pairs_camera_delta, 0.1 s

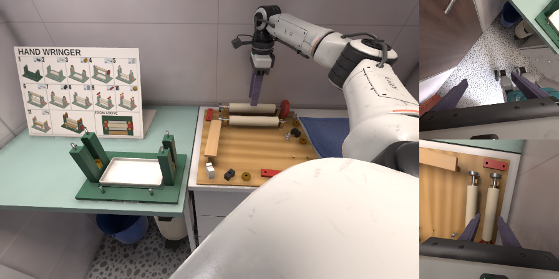R 165 -157 715, 0 75 66, 6 -66 75, 51. L -388 194 19, 0 74 67, 67 -50 55, 128. Base. Head -48 42. Camera 1334, 0 -74 -67

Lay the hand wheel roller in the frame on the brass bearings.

R: position x=+1 y=+2 z=+4 rotation rx=+0.4 ry=-0.5 rz=-0.5 | L: position x=+0 y=+0 z=+0
